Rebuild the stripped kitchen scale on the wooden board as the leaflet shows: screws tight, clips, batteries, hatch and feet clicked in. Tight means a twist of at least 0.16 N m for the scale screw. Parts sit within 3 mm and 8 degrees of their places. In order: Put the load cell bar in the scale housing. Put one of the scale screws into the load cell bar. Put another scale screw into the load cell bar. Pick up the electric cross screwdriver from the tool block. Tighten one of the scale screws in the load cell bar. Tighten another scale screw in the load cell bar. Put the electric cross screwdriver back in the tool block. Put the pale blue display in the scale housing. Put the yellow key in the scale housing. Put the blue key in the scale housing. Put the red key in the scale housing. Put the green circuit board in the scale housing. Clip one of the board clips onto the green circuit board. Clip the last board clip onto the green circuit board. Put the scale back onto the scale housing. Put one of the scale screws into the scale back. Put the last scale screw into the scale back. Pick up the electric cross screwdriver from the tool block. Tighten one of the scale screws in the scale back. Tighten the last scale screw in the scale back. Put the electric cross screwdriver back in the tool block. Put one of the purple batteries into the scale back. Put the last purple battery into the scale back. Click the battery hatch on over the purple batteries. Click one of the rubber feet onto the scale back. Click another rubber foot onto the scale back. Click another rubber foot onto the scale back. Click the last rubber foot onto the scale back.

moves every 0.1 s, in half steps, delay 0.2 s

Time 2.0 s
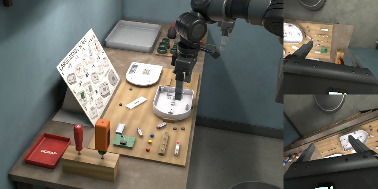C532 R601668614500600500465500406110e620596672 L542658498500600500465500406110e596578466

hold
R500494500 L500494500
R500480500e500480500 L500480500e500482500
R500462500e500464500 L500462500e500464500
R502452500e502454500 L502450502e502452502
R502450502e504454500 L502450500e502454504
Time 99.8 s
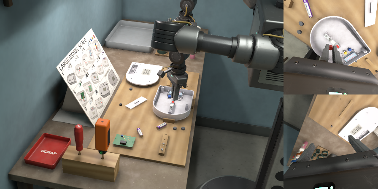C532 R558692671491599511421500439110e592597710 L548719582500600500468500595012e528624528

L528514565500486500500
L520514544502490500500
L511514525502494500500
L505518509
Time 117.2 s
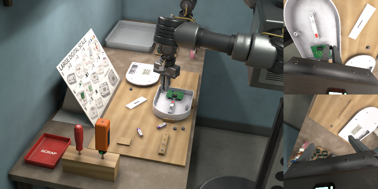C532 R558692671491599511421500439110e591597710 L540720599500600500416499554011e531626543

L570514515
L546516510
L527516507
L512516502
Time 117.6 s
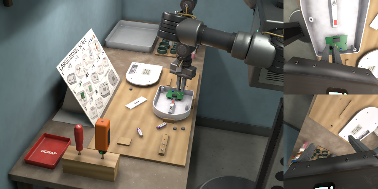C532 R558692672491599511421500439110e592597710 L556722602500600500416500555011e534626553

L506516499
L502510500
L500504500
hold
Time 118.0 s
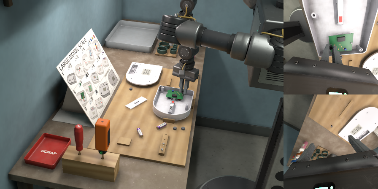C532 R558692671491599511421500439110e592597710 L560726603500600500416500555011e535629555

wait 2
L500504498
L500510498
L500512500
L500512500
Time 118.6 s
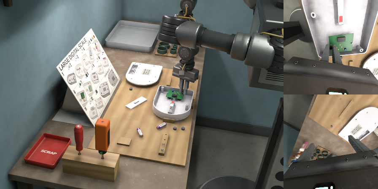C532 R558692671491599511421500439110e592597710 L560726603500600500416500555011e535630555

L500514500
L500514500
hold
hold
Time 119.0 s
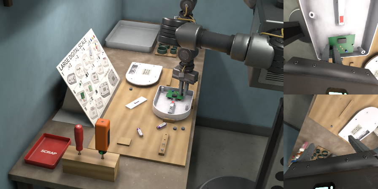C532 R558692671491599511421500439110e592597710 L559729603500600500416500555011e535632555

hold
L500506500
L500502500500500500514
L500500500500500500506
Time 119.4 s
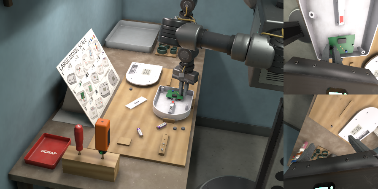C532 R558692671491599511421500439110e592597710 L559729603500600500416500555011e535632555

hold
hold
hold
hold
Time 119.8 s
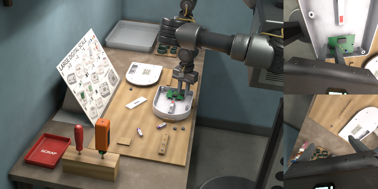C532 R558692671491599511421500439110e592597710 L559729603500600500416500555018e535632555

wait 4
R500518500498514498460 L500484498
R498538502496532497460 L499468494500500500513
R497560504496550497460 L491462475
R495574505494564497460 L480466450502500498500e481466446
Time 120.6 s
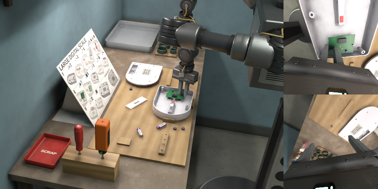C532 R558694671492599511419500441110e591598710 L559728603500600500416500555017e535631555

R494580503492568499460 L468464423
R494578501492568499460 L462460404504500498500
R496576500492566501460 L463458398504500498500
R496572502492564501470e497554510 L463458396504500498500
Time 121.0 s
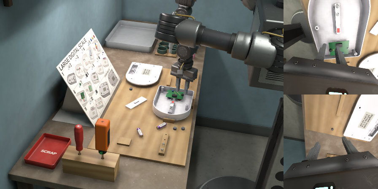C532 R557708672499600508402500480064e587609711 L555720594500600501416500554030e531624544

R496562502492552503500 L463462398503500496500
R496548502494542503500 L461462398
R496532500496528502500 L459464400502500498500e515468373
R498520500498516502500 L459464398502500498500e525470376
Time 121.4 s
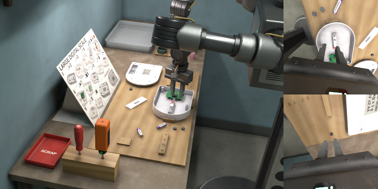C532 R556723673501600502403500525020e585621713 L547711572502600504416500555030e528617517

R500512500498508502500 L461466398504500498500e534480381
R500510500500502500500 L461468398504500498500e541484378
R500506500 L461470398e546484387
L461472400502500498500
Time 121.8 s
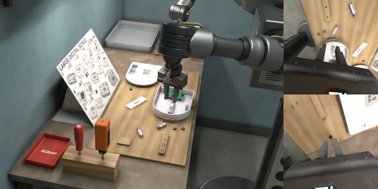C532 R555729673500600500408500539020e586625714 L539703551504600507416500555030e532612490

L461472400504500498500
L463474400
L461476400502500498500
L464478408502500498500
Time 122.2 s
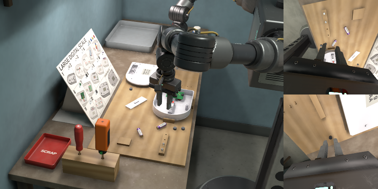C532 R555730673500600500408500539020e585626713 L530697529506599510416500555030e543610467

L473484429502500498500e534496462
L482490454
L492494481
L497498494
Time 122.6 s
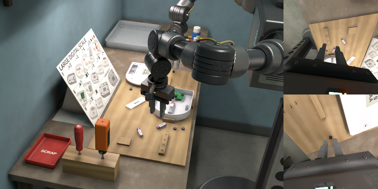C532 R555729673500600500408500539020e585626713 L523693510508599512416500555030e553610454

hold
hold
hold
R498512496
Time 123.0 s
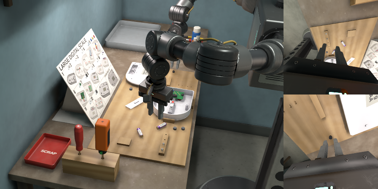C532 R555730673500600500408500539020e585626713 L522692508508599512416500555030e554610453

R495524493
R497528494
R500524498
R500514500
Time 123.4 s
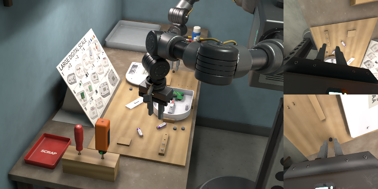C532 R555732672500600500408500539020e584628712 L522692508507599511416500555030e554610453

hold
hold
R500500500500500500480
R500500500
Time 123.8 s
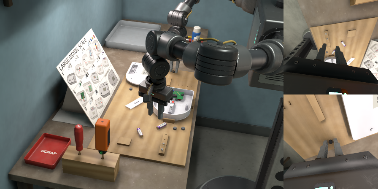C532 R555735672500600500408500539020e584630712 L522692508507599511416500555030e554610453

hold
hold
hold
hold
hold
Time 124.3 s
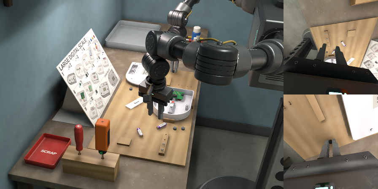C532 R555735672500600500408500539011e584630712 L522692508508599511416500555030e554610453

hold
R500474500
R500450496500502500500
R495448472500506500500
R491462443500514500500
R485472413500520500500e449478444
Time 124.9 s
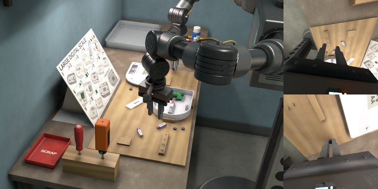C532 R554730672500600500408500539011e584627713 L522692508508599511416500555030e554610453

R481476394500524500500
R480478386500524498500
R480482386500526500500
R480486388500526500500
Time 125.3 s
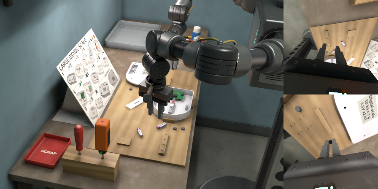C532 R551723656500600500414500551011e575622702 L522692508507599511416500555030e554610453

R480490388500526500500
R480494388500526500500
R481502392498526502500
R484510405498522500500e473512411
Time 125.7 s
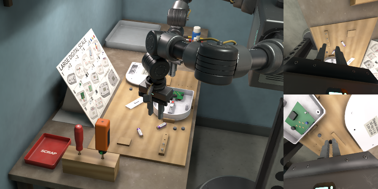C532 R547720631500600500425500567011e563623682 L522692508507599511416500555030e554610453

R487514425500516500500e479512430
R490514449500512500500e487518447
R494514468498508502500e494514468
R498518486e498514484
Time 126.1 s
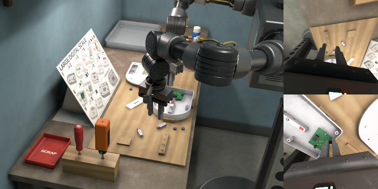C532 R543722611501600500437500578011e557625664 L522692507508599511416500555030e554610453

R500516498
R500510502500500500500
hold
hold
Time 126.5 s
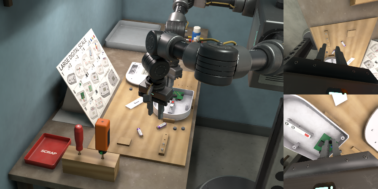C532 R542725607500600500440500580011e556628660 L522692508507599511416500555030e554610453

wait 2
R500504500
R500508500
R502512500
R500512500
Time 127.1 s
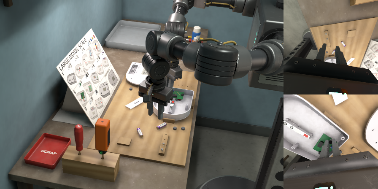C532 R543726607500600500440500580011e556629660 L522692508508599511416500555030e554610453

R500514500
R500512500
R500508500
hold
